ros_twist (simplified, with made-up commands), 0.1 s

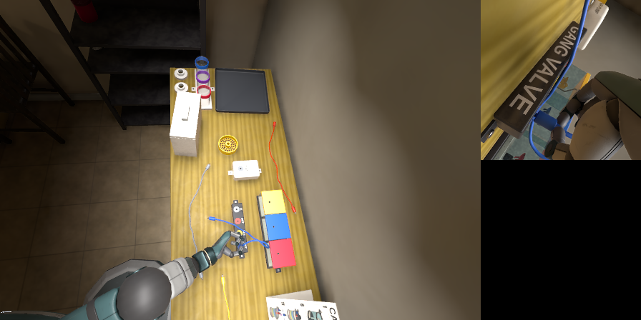R 370 -535 865, -8 -96 -26, 100 -9 1, 0, tips 17 35 106, 19 50 108, 7 45 62. Base. Camera 313 -386 1818, 40 -10 -91, 6 -99 14

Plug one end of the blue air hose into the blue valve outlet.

twist: {linear: {x: 0.002, y: -0.001, z: -0.018}, angular: {x: 0.00, y: 0.00, z: 0.00}}
gripper: {position: 0.000}
thumb: {thumb_x: 0.000, thumb_y: 0.000, thumb_z: 0.000}
index: {index_x: 0.000, index_y: 0.000, index_z: 0.000}
middle: {middle_x: 0.000, middle_y: 0.000, middle_z: 0.000}
cmd_vel: {linear: {x: 0.000, y: 0.000}, angular: {z: 0.00}}
